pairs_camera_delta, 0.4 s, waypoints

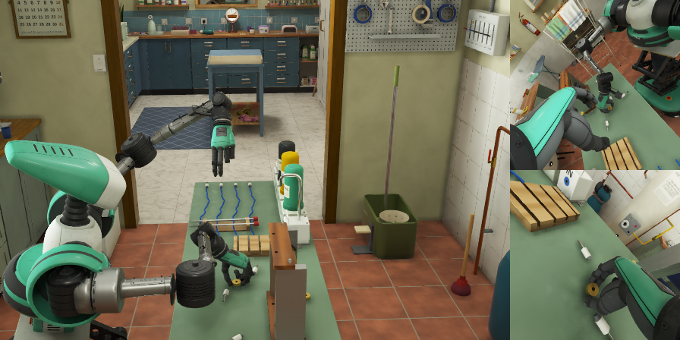R -59 359 1733, 0 93 36, 96 -11 27, 24, tips 15 26 124, 24 65 126, 6 65 126, -10 40 66, -21 39 60. L -120 -8 1771, 1 93 37, -4 -37 93, 70, tips 15 -4 125, 24 -89 125, 7 -89 125, -10 -40 66, -22 -39 60. Base. Camera 984, -1 -93 -37

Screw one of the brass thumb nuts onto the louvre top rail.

R: position x=-1 y=-8 z=-3 rotation rx=+0.0 ry=+0.0 rz=+0.1 grip=-17 thumb thumb_x=+0 thumb_y=+11 thumb_z=-3 index index_x=-1 index_y=-6 index_z=-2 middle middle_x=+0 middle_y=-5 middle_z=-3 ring ring_x=+0 ring_y=+1 ring_z=-2 little little_x=+0 little_y=+0 little_z=-2 | L: position x=+0 y=+0 z=+0 grip=+1 thumb thumb_x=+0 thumb_y=+1 thumb_z=+0 index index_x=+0 index_y=+0 index_z=+0 middle middle_x=+0 middle_y=-1 middle_z=+0 ring ring_x=+0 ring_y=+0 ring_z=+0 little little_x=+0 little_y=+0 little_z=+0 | base forward=+0 left=+0 turn_left=+0.0
